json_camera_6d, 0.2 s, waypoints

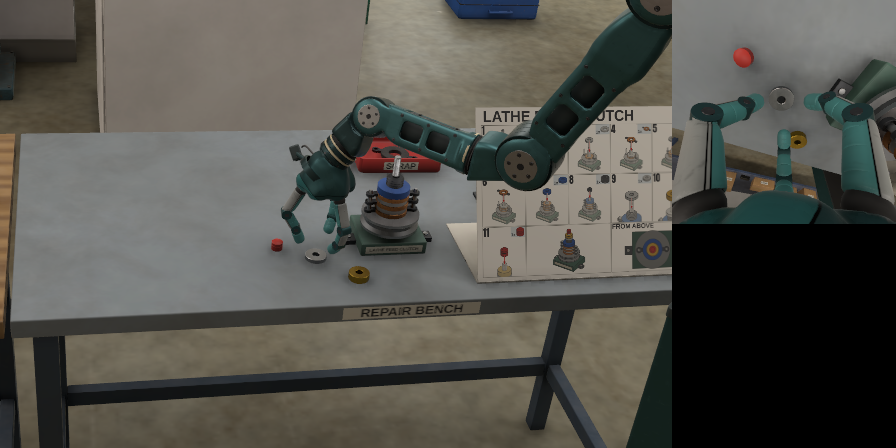R -26 20 1933, -9 84 53, 99 2 15, 54, tips 0 -35 152, 31 18 152, -30 17 152. Base. Camera 1087, 9 -84 -53
{"arm": {"position": [-0.026, 0.020, 1.933], "rotation": [-0.119, -0.537, 0.835, 0.988, 0.016, 0.151], "gripper": 0.054, "thumb": [0.000, -0.035, 0.152], "index": [0.031, 0.018, 0.152], "middle": [-0.030, 0.017, 0.152]}, "base": [0.000, 0.000, 0.000]}

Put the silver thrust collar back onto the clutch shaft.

{"arm": {"position": [-0.030, 0.029, 1.939], "rotation": [-0.118, -0.538, 0.835, 0.988, 0.016, 0.151], "gripper": 0.045, "thumb": [0.000, -0.030, 0.151], "index": [0.024, 0.014, 0.150], "middle": [-0.023, 0.013, 0.150]}, "base": [0.000, 0.000, 0.000]}
